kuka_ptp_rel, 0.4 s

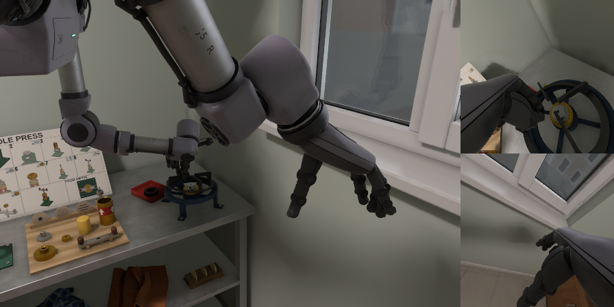R joints -46 118 119 14 -26 106, 487 -386 411, 0 0 -100, 100 0 0, 96, tips 15 -12 123, 26 105 124, 5 106 125, -16 106 122, -40 102 103. L joints -7 -1 85 -36 -91 111, 315 374 129, 0 0 -100, 30 -95 0, 0, tips 15 -39 124, 21 -54 126, 5 -53 125, -12 -42 56, -28 -39 51. Torso joints 722. Base. Camera 253 -793 674, 19 91 -37, 98 -21 -1

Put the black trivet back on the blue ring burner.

L: PTP_REL {A1 0.55, A2 0.21, A3 -4.36, A4 0.38, A5 3.48, A6 1.81}
